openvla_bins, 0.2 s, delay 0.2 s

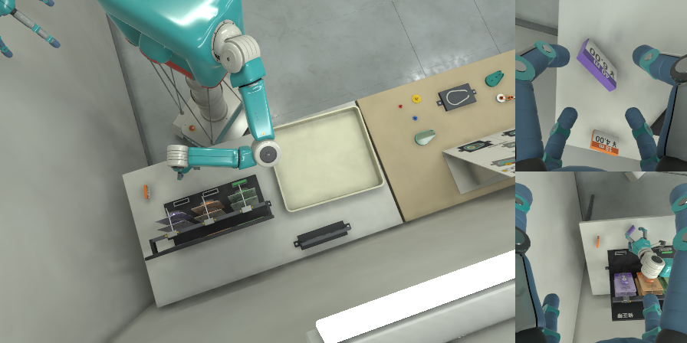R -506 -319 634, -1 15 99, 85 52 -7, 126, tips 0 -73 123, 72 0 123, 0 72 123, -72 0 123. L -291 -25 1142, -15 11 98, 96 25 12, 70, tips 0 42 123, 42 0 123, 0 -42 123, -43 0 123. Base. Camera 1201, 0 -15 -99

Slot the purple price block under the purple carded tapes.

128 128 128 128 128 128 255 128 128 128 128 128 128 128 128 128 128 128 128 127 128 128 127 127 129 143 128 128 128 128 128 128 128 128 128 128 128 128 128 128 128
